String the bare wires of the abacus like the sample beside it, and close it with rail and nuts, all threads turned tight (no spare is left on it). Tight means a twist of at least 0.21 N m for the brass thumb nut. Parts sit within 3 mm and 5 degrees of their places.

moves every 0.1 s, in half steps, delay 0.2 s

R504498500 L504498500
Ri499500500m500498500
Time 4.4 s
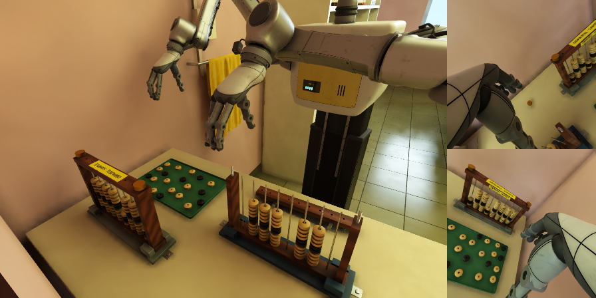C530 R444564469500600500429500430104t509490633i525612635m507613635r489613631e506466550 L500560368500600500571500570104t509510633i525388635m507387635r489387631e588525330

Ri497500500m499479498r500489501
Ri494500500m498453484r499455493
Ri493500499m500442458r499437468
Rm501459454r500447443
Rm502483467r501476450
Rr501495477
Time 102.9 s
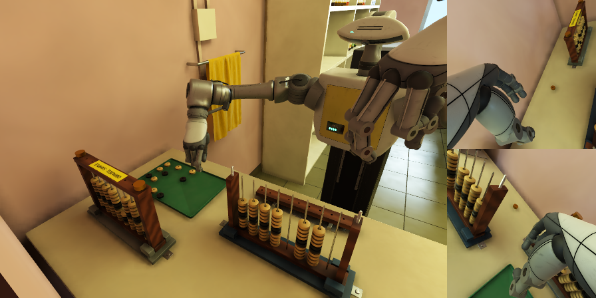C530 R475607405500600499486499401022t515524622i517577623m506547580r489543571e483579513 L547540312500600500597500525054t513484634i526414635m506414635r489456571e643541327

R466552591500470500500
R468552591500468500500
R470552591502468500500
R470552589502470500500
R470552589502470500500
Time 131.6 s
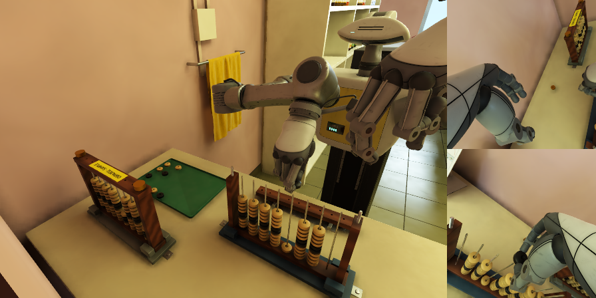C530 R534587351500600500442500419011t517531622i518569623m507548570r489545562e500563443 L548540312500600500597500525054t513484634i526414635m506414635r489456571e643541327

R500514504
R502514504e495506506
R502512502
R500510502
R500512502
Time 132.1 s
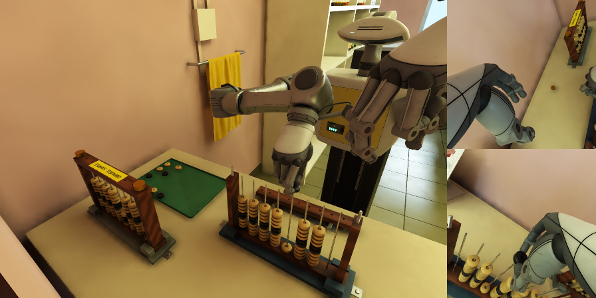C530 R533590351499600490442491419011t517531622i518569623m507548570r489545562e498567446 L548540312500600500597500525054t513484634i526414635m506414635r489456571e643541327

R500510504
R502512504
R502512504
R500512502
R500512502
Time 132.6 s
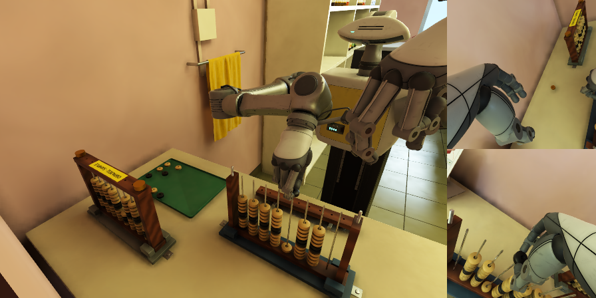C530 R533593351498599490442491419011t517531622i518569623m507548570r489545562e497569447 L548540312500600500597500525054t513484634i526414635m506414635r489456571e643541327

R500512502
hold
hold
R502498504
hold
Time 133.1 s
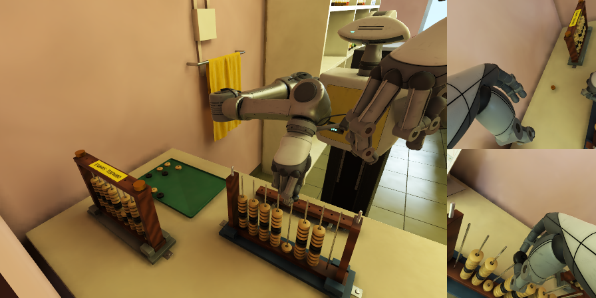C530 R533597351499600490442491419011t517531622i518569623m507548570r489545562e497571447 L548540312500600500597500525054t513484634i526414635m506414635r489456571e643541327

hold
hold
R500500502t500502500i500498499
Rt500499500i500499500
R500500504i500501500
R500500504
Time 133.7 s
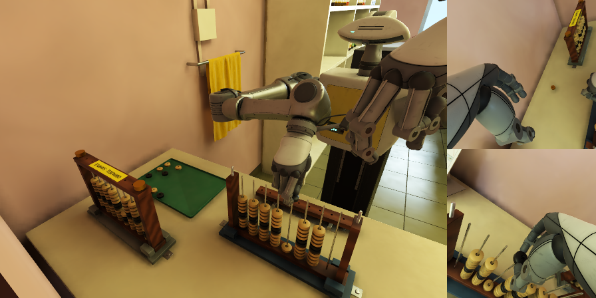C530 R533597351499600490442491419012t516531622i518569623m507548570r489545562e497571447 L548540312500600500597500525054t513484634i526414635m506414635r489456571e643541327

Rt500499500i500501500
R502496502i500502500
R502478504t499495500i499505500m500500501
R497456510t499495500i499506500m500499505r500499504
R480450534m500500506r500499506
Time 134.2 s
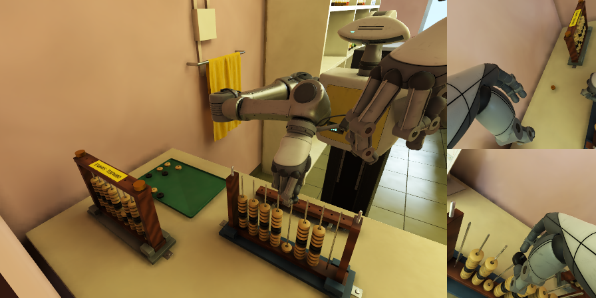C530 R533597351499600490442491419015t516529622i518571624m507548570r489545562e497572447 L548540312500600500597500525054t513484634i526414635m506414635r489456571e643541327

R461460562m500500506r500498507
R446476585m500499505r500499505
R439490596502500498500m500499504e455502596
R439498598504500498500r500500502e458498604
R437502598
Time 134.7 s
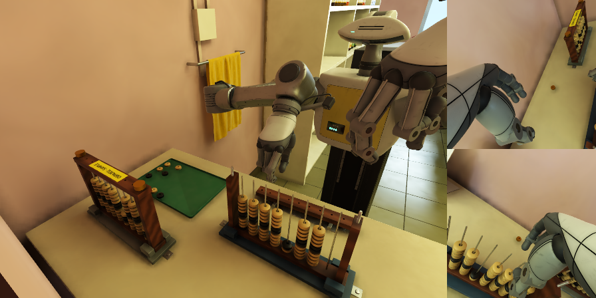C530 R525588364498599490442491419021t515524622i517577624m507547578r489543570e492568457 L548540312500600500597500525054t513484634i526414635m506414635r489456571e643541327

R435506593
R432512591504500500500
R430518587
R426524584504500498500
R425528580
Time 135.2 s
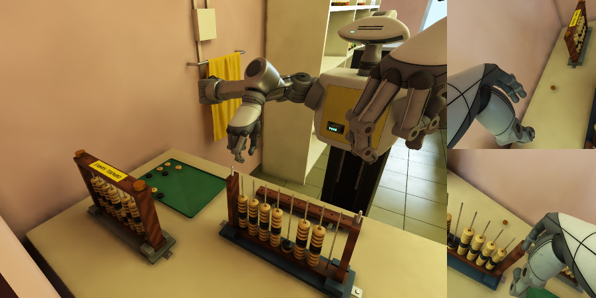C530 R508590388499600492442493419021t515524622i517577624m507547580r489543571e483569485 L548540312500600500597500525054t513484634i526414635m506414635r489456571e643541327

R423532576504500500500
R422538572504500500500
R422540568
R421544564502500500500e517504586
R421546562502500500500e520498577
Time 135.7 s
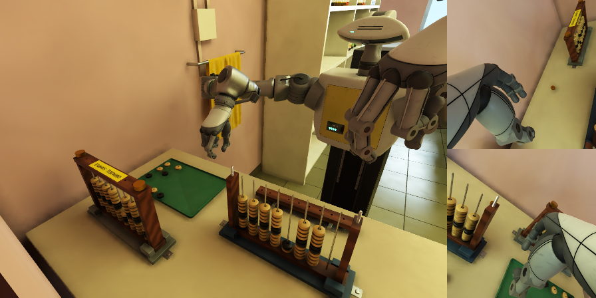C530 R488598407500600494442495419021t515524622i517577624m507547580r489543571e483572513 L547540312500600500597500525054t513484634i526414635m506414635r489456571e643541327

R421548562
R421550562502502500500
R419546560504502500500
R419546560
R419546560
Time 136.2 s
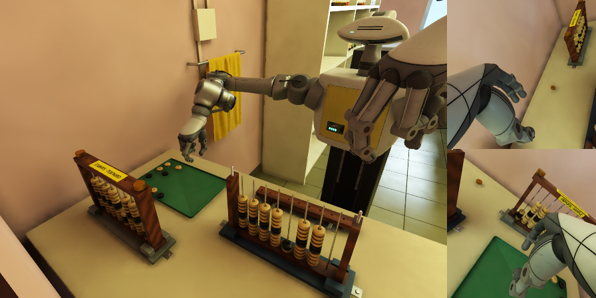C530 R467611423500600496442497419021t515524622i517577624m507547580r489543571e488572534 L547540312500600500597500525054t513484634i526414635m506414635r489456571e643541327

R421548562502500500500
R421548562
R421548560502500502500
R421546560502500502500
R423548558
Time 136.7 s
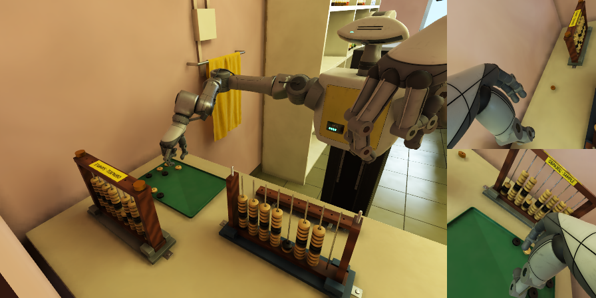C530 R444625440501600498442499419021t515524622i517577624m507547580r489543571e493572544 L547540313500600500597500525054t513484634i526414635m506414635r489456571e643541327

R432552551502500500500
R447558540
R469552525
R489542511502502502500
R502522500e495508491
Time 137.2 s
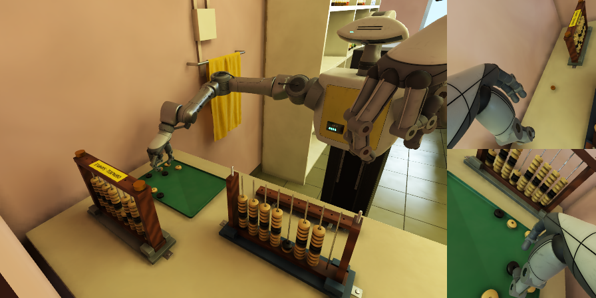C530 R428639452501600499442500418021t515524622i517577624m507547580r489543571e493577545 L547540313500600500597500525054t513484634i526414635m506414635r489456571e643541327

Re495502491
hold
hold
hold
hold
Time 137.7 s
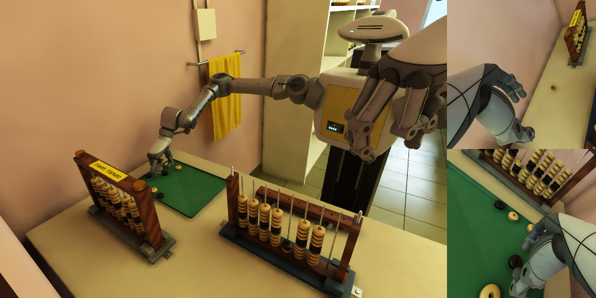C530 R428642452500600500442500419021t515524622i517577624m507547580r489543571e493578544 L547540313500600500597500525054t513484634i526414635m506414635r489456571e643541327

hold
R504496498
hold
R504496498
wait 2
R504516502t500503500i500497500
R504532502t501505500i501495500
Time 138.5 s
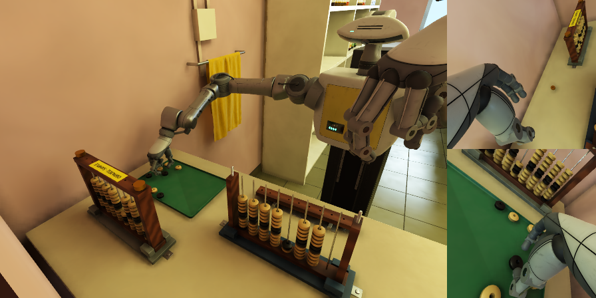C530 R428642452500600500442500419021t515524622i517577624m507547580r489543571e493578544 L547540313500600500597500525054t513484634i526414635m506414635r489456571e643541327

R504528502
Rt501504500i501495500
Rt501504500i500496500
Rt501504500i500496500
Rt500501500i500496500
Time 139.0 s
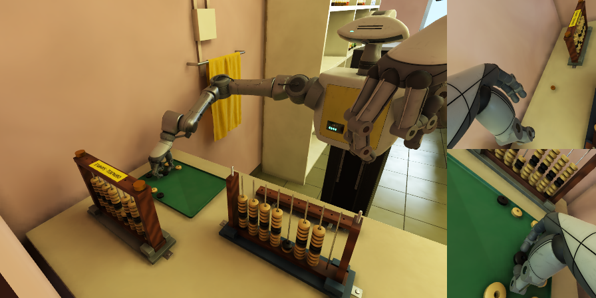C530 R428647452500600500442500419013t516530622i518571623m507547580r489543571e493580544 L547540313500600500597500525054t513484634i526414635m506414635r489456571e643541327

Rt500501500i500498500
Rt500504499i500496499m500500497r500500497
R502498502t500504499
R502486500t500505499m500500496r500500497
R506472499t500505499i501496499m500500497r500500497
R522452486t500505499m500500497r500500497
R539440474t500504499i501495498m500500497r500500497
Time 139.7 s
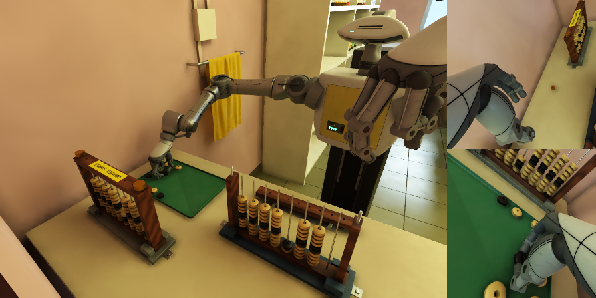C530 R428646452500600500442500419010t517532622i518569623m507547577r489543568e493580544 L547540312500600500597500525054t513484634i526414635m506414635r489456571e643541327

R561438458t500504499m500500497r500501497
R576442448
R581442442t500504499m500501497r500501498
R581442440
R581442440t500504499r500501499
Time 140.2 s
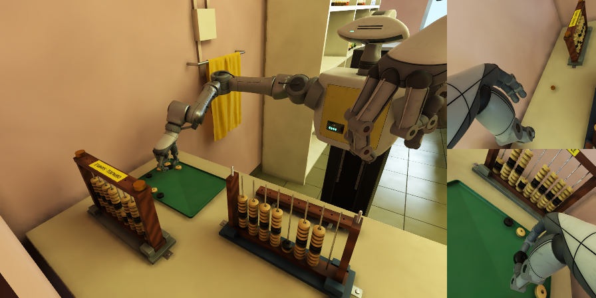C530 R439633444500600500442500419010t517532622i518569623m507547572r489544564e493575545 L547540313500600500597500525054t513484634i526414635m506414635r489456571e643541327

R583442443
R583442443
R583442443e479496451 Le496502502
R581444440e478494445
R581444442e477500439
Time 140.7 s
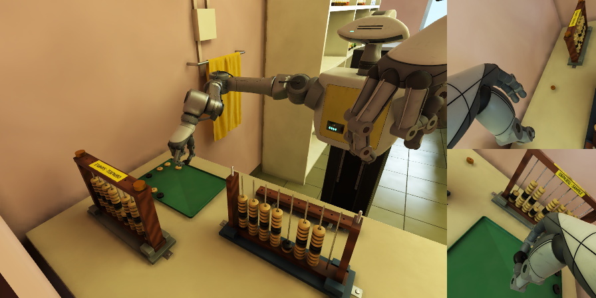C530 R459619430500600500441500419011t517532622i518569623m507548570r489545562e490574538 L547540312501600500597500525054t513484634i526414635m506414635r489456571e643541327

R581444442e478500429
R583444443
R583446441
R581446437
R580452434
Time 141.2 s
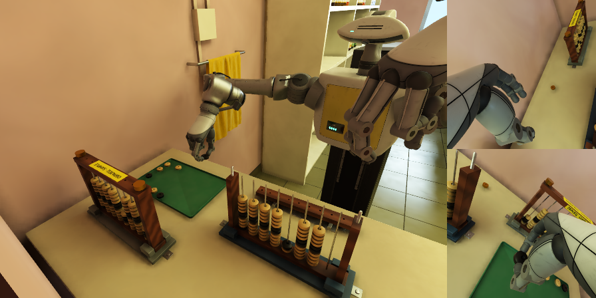C530 R480605415500600500441500419011t517532622i518569623m507548570r489545562e485572523 L547540312501600500597500525054t513484634i526414635m506414635r489456571e643541327

R580456430
R578460428
R577466424
R575470420e510480388
R573474418
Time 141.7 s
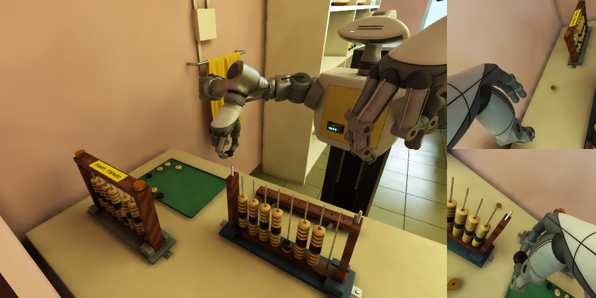C530 R500593397500600500442500419010t517532622i518569623m507548570r489545562e482569497 L547540312500600500597500525054t513484634i526414635m506414635r489456571e643541327

R572480415
R570486413
R566490411
R562494410
R558496414
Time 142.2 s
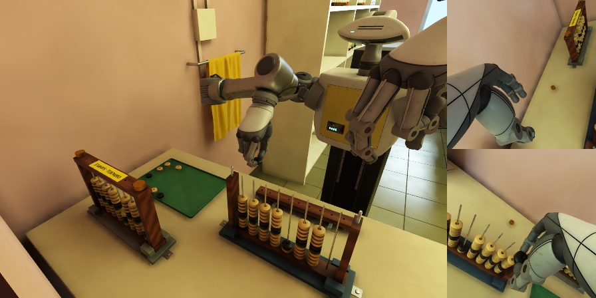C530 R518588375500600501442501419010t517532622i518569623m507548570r489545562e487565468 L548540312500600500597500525054t513484634i526414635m506414635r489456571e643541327

R553498423
R541498440t500504499
R529498459t500504499
R514500481t500504499
Rt500504499
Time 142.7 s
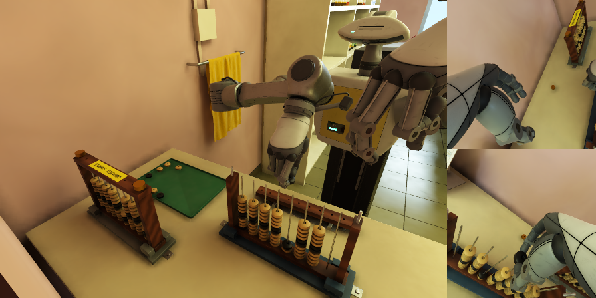C530 R532587354500600501442501419010t517532622i518569623m507548570r489545562e499563445 L548540312500600500597500525054t513484634i526414635m506414635r489456571e643541327

R498498504t500504499
Rt500504499
Rt500504499
Rt500504499
R499498506t499504499
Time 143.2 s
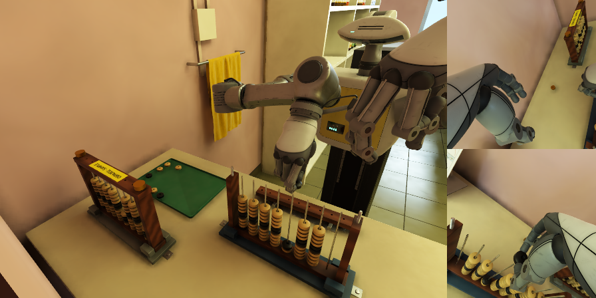C530 R534587351500600500442500419010t517532622i518569623m507548570r489545562e500563443 L548540312500600500597500525054t513484634i526414635m506414635r489456571e643541327

R497500508t499505499
Rt499505499
Rt499505499
Rt499505499
Rt499505499
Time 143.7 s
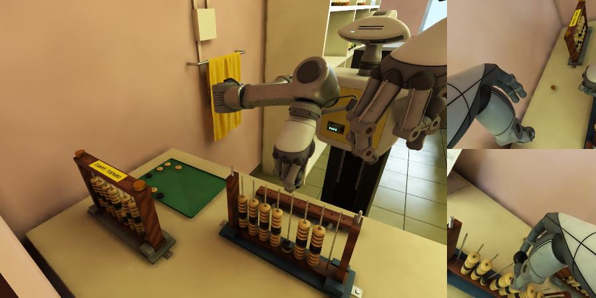C530 R534587352500600500442500419010t517532622i518569623m507548570r489545562e500563444 L548540312500600500597500525054t513484634i526414635m506414635r489456571e643541327

R500506502t499505499
R500520500t499505499
R500532500t499505498e496516504
R500532502t499505498
R500526504t499505498
R502524504t499504499
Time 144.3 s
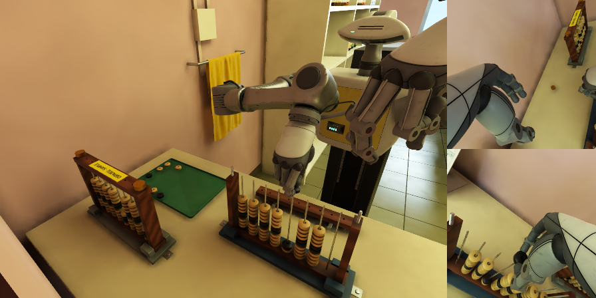C530 R534591351500600500442500419010t517532622i518569623m507548570r489545562e500565444 L548540312500600500597500525054t513484634i526414635m506414635r489456571e643541327

R502518502t499504499
R500510502t499504499
Rt499505499
R500498504t499505499
Rt499505499
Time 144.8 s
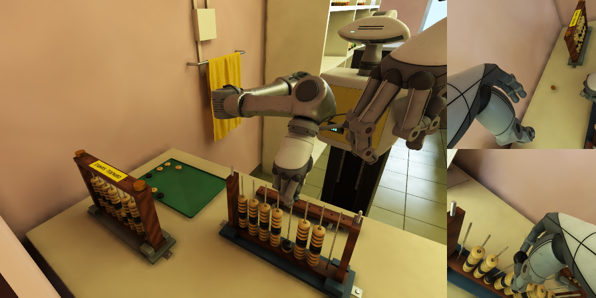C530 R534597351500600500442500419011t517532622i518569623m507548570r489545562e499568444 L548540312500600500597500525054t513484634i526414635m506414635r489456571e643541327

Rt499502499i500498499
Rt500500499i500499500
R500500502t500499500i500501500
hold
Rt500499500i500501500
